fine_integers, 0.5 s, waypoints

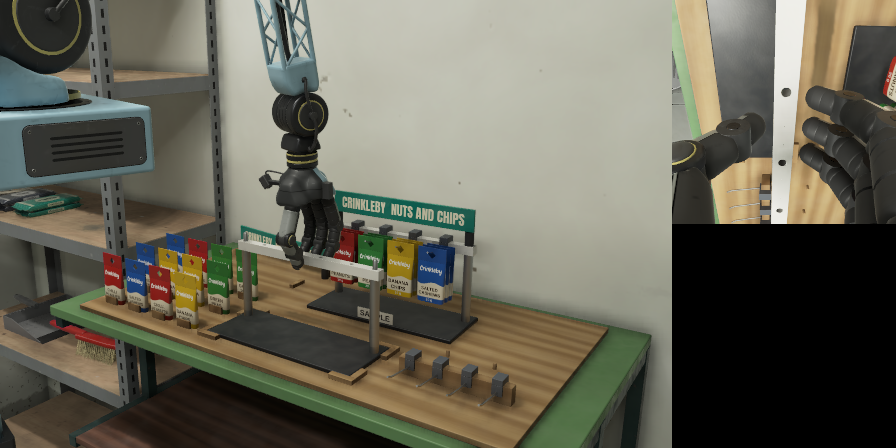R 598 152 189, 5 1 -100, 96 28 5, 33, tips 0 -29 176, 30 27 178, 0 27 178, -30 27 178. Camera -186 -925 614, 60 75 -26, 78 -62 0
59832,15198,18872,18666,24852,645,3325,0,-2922,17567,3034,2727,17784,0,2732,17786,-3034,2749,17799

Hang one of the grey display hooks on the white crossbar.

60038,14417,24038,18665,24853,645,3600,0,-3123,17567,3034,2930,17784,0,2936,17786,-3034,2956,17799
